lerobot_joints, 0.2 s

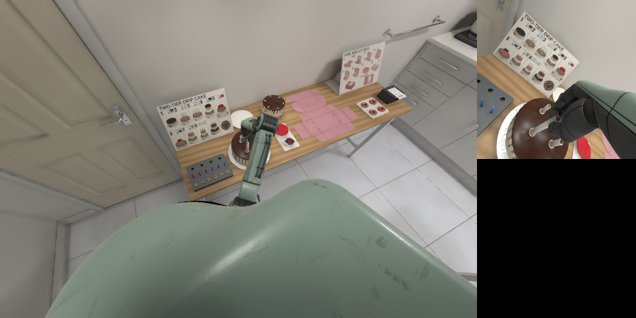R joints 61 20 96 21 -85 -38, 441 -468 1016, -2 -5 -100, 94 -34 0, 7, tips 20 44 149, 31 72 149, 8 69 149, -14 50 73. Torso joints 788. Base. Head -44 60. Camera 78 -46 1751, 36 -34 -87, -69 -72 0
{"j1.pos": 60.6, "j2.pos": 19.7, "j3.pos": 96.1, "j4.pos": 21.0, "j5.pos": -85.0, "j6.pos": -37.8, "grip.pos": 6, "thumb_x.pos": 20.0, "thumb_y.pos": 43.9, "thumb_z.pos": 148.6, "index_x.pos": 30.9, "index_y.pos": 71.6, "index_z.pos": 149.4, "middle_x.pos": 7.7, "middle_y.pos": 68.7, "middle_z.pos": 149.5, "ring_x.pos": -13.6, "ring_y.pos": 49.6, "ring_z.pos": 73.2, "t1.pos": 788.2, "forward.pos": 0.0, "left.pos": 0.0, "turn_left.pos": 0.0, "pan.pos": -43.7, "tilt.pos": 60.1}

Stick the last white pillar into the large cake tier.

{"j1.pos": 60.6, "j2.pos": 19.4, "j3.pos": 95.4, "j4.pos": 21.0, "j5.pos": -84.0, "j6.pos": -38.2, "grip.pos": 0, "thumb_x.pos": 19.8, "thumb_y.pos": 47.9, "thumb_z.pos": 147.5, "index_x.pos": 30.6, "index_y.pos": 70.3, "index_z.pos": 149.2, "middle_x.pos": 7.7, "middle_y.pos": 66.7, "middle_z.pos": 148.7, "ring_x.pos": -13.6, "ring_y.pos": 49.6, "ring_z.pos": 73.1, "t1.pos": 788.1, "forward.pos": 0.0, "left.pos": 0.0, "turn_left.pos": 0.0, "pan.pos": -43.7, "tilt.pos": 60.1}
